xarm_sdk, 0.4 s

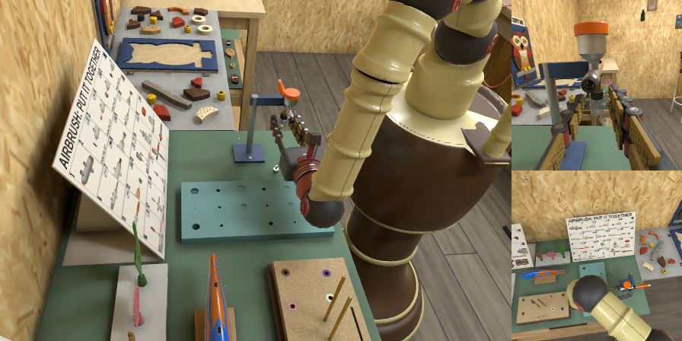R 436 66 125, 13 -99 -1, -99 -13 -1, 36. Base. Camera 635 855 713, -13 -72 -68, -99 9 10
arm.set_servo_cartesian([436.0, 65.9, 125.3, -145.1, -89.1, -117.6])
arm.set_gripper_position(230)
base.move(0.0, 0.0, 0.0)

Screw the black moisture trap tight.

arm.set_servo_cartesian([435.3, 65.9, 120.9, -111.3, -89.4, -151.4])
arm.set_gripper_position(114)
